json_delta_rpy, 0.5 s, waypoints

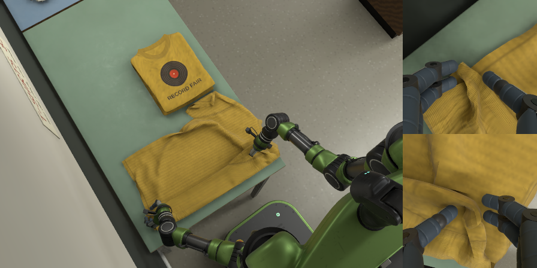R 446 -130 832, 13 5 -99, 34 -94 0, 30, tips 0 -24 145, 12 23 146, -12 24 147. L 477 418 830, 41 34 -85, 64 -77 0, 30, tips 0 24 145, 12 -23 146, -12 -23 147. Base. Camera 155 356 2715, 24 -16 -96, -59 -81 -1

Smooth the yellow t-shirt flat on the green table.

{"right": {"position": {"x": -1.1, "y": -0.6, "z": 47.1}, "thumb": {"thumb_x": 0.0, "thumb_y": 0.1, "thumb_z": -0.3}, "index": {"index_x": 0.0, "index_y": -0.4, "index_z": -0.1}, "middle": {"middle_x": 0.0, "middle_y": 0.5, "middle_z": 0.0}}, "left": {"position": {"x": -7.8, "y": -7.5, "z": 47.3}, "thumb": {"thumb_x": 0.0, "thumb_y": 0.5, "thumb_z": -0.3}, "index": {"index_x": 0.0, "index_y": -0.2, "index_z": 0.7}, "middle": {"middle_x": 0.0, "middle_y": -0.9, "middle_z": -0.1}}, "base": {"forward": 0.1, "left": 0.0, "turn_left": 0.0}}
